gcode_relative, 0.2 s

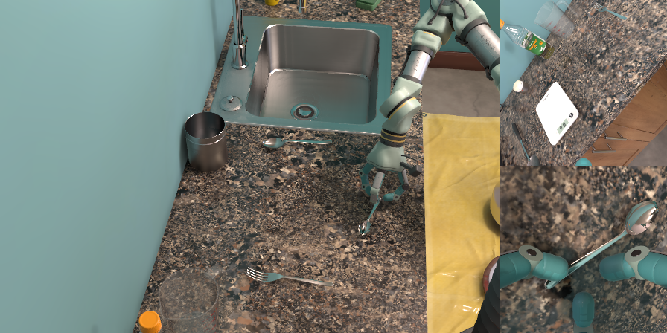R 265 -437 939, 38 20 -90, 81 -55 21, 29, tips 0 -22 133, 20 11 132, -20 11 132. L 394 71 1251, 46 -74 -50, -89 -40 -23, 142, tips 0 82 147, 71 -41 147, -71 -41 147. Camera 1139 314 2196, -39 -58 -71, -81 59 -3

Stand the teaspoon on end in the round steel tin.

T1 G91 G1 X0.8 Y-0.6 Z-3.1 A0.0 B0.0 C0.0 S28.5
